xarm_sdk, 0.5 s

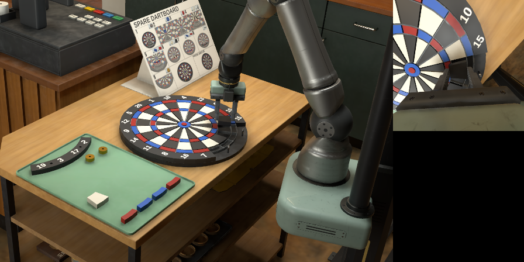R 377 -227 68, 0 1 -100, -96 -28 0, 42. Base. Camera 76 1518 1029, 19 -84 -50, -96 -26 7
arm.set_servo_cartesian([376.8, -227.0, 68.1, -179.9, 0.4, -73.6])
arm.set_gripper_position(327)
base.move(0.0, 0.0, 0.0)

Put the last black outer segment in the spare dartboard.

arm.set_servo_cartesian([374.9, -230.1, 57.9, -179.9, 0.3, -73.5])
arm.set_gripper_position(251)
base.move(-0.1, -0.1, 0.0)
